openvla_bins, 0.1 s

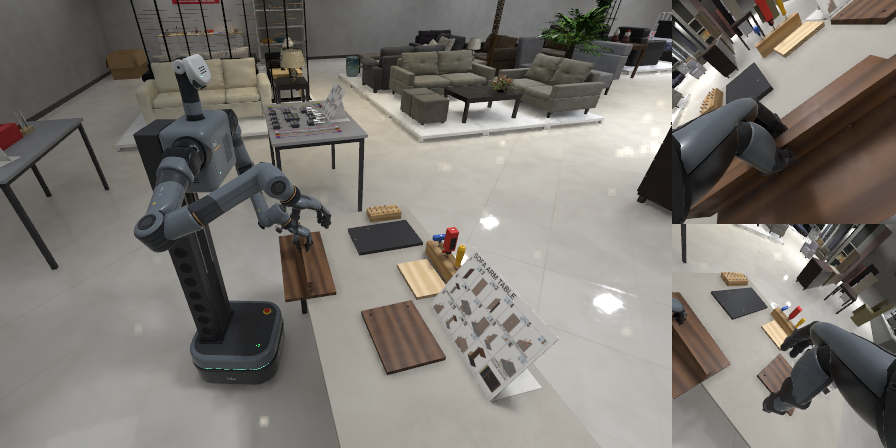R -88 5 1117, 2 83 55, 84 -31 44, 77, tips 17 0 124, 28 93 125, 6 94 125, -17 94 121. L -155 117 1637, 2 87 49, -99 9 -12, 11, tips 17 -32 123, 25 -60 125, 6 -59 124, -14 -59 120. Base. Camera 1799, -1 -83 -56

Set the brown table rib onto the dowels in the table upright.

128 128 128 128 128 128 205 128 128 128 128 128 128 128 128 128 128 128 128 128 129 129 128 128 128 0 128 128 128 128 128 128 128 128 128 128 128 128 128 128 128
